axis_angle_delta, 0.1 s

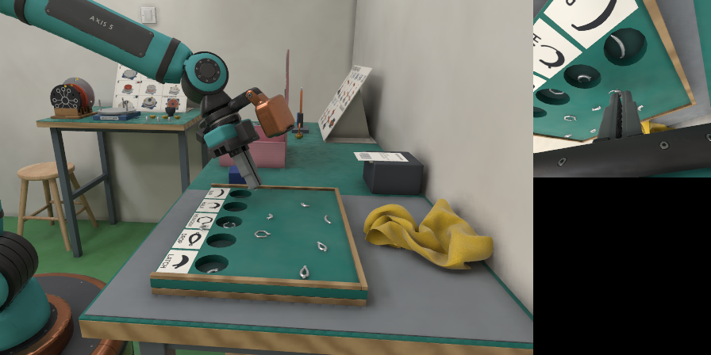R 579 228 65, 50 -5 -87, 9 100 0, 3. Camera 870 -389 303, -37 87 -32, 92 40 1

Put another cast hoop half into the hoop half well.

position: -2.4 -3.8 -0.8; rotation: -0.01 0.03 1.00 1.5; gripper: 0.5
